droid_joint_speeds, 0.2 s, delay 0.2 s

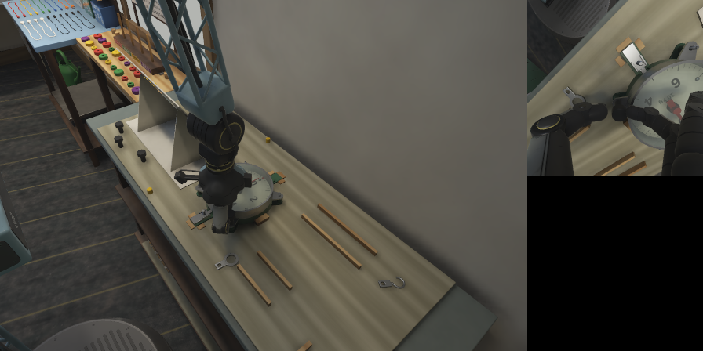R joints 23 40 10 129 -23 11 -38, 539 -108 74, 3 2 -100, 70 72 4, 28, tips 0 -24 158, 30 122 160, 0 27 161, -30 125 157. Torso joints 633. Camera 267 -574 722, 46 56 -69, 78 -63 1

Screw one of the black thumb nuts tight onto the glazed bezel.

[0.12, 0.02, 0.03, -0.04, -0.02, 0.03, -0.08, 0.90, 0.000, 0.000, 0.000, 0.000, 0.000, 0.000, 0.000, -0.010, -0.004, 0.000, 0.000, 0.000, 0.000]
